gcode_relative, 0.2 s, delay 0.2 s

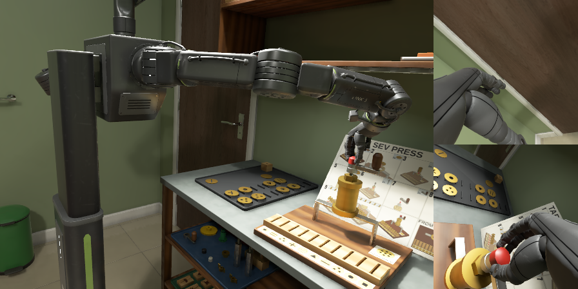R 508 -535 1091, 0 0 -100, 62 79 0, 21, tips 12 20 105, 20 54 106, 5 55 106, -8 34 55, -18 33 50. L 294 608 1241, 31 14 -94, -85 -40 -34, 81, tips 13 10 103, 18 -89 104, 3 -90 105, -11 -90 102, -24 -88 86. Base. Camera -287 -917 1304, 60 76 -24, 79 -60 6

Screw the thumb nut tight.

T1 G91 G1 X0.0 Y-0.8 Z-0.7 A-0.3 B-0.3 C-2.0 S2.4
T1 M100 (thumb) 0.3 7.8 -4.3
T1 M100 (index) -0.1 -4.2 -1.3
T1 M100 (middle) -1.0 -3.2 -2.4
T1 M100 (little) 0.8 0.1 -1.0
